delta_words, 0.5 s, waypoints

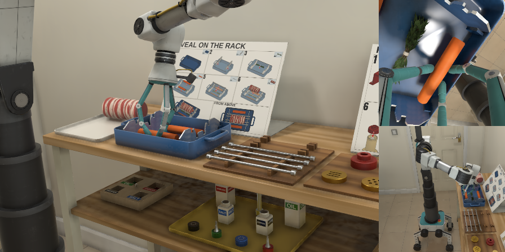R -120 405 1323, -18 96 -24, -58 -30 -76, 29, tips 0 -23 199, 16 11 199, -17 11 198. Base. Camera 1251, -2 28 96, 100 6 0

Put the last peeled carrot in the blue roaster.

R left 2 down 24 near 3 tipaway 0 open 2t500499500i501501500m499501500
